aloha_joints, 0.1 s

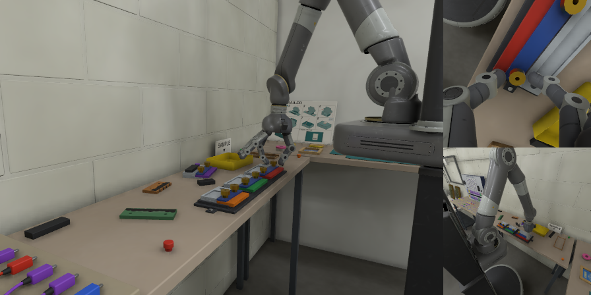R joints -4 20 -8 136 6 26 -64, 435 -12 854, 4 3 -100, 73 68 5, 32, tips 0 -29 176, 30 124 157, 0 27 178, -30 125 157. Torso joints 738. Base. Camera -129 963 1085, 64 -75 -17, -76 -65 1
[-0.077, 0.353, -0.142, 2.375, 0.105, 0.450, -1.119, 0.21, 0.000, -0.029, 0.176, 0.030, 0.124, 0.157, 0.000, 0.027, 0.178, -0.030, 0.125, 0.157, 0.738, 0.000, 0.000, 0.000]

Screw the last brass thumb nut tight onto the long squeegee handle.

[0.039, 0.359, -0.029, 2.358, 0.022, 0.479, -1.556, 0.21, 0.000, -0.029, 0.176, 0.030, 0.124, 0.157, 0.000, 0.027, 0.178, -0.030, 0.125, 0.157, 0.738, 0.000, 0.000, 0.000]
